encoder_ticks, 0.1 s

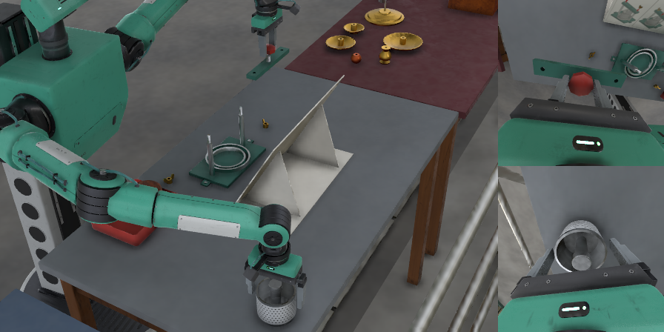R joints 94 23 -109 45 -75 80 -70, 794 -280 58, 0 0 -100, -100 0 0, 110. L joints -19 105 35 110 -71 99 21, 454 484 256, 0 -1 -100, -13 -99 1, 47. Torso joints 522. Camera 1230 -1259 1212, -36 72 -59, 91 41 -5
3116,2313,806,2560,1197,2962,1248,110,1829,3245,2442,3295,1236,3170,2285,47,522

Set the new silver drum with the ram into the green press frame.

3116,2312,807,2558,1197,2962,1247,110,1830,3246,2443,3294,1238,3173,2285,37,522
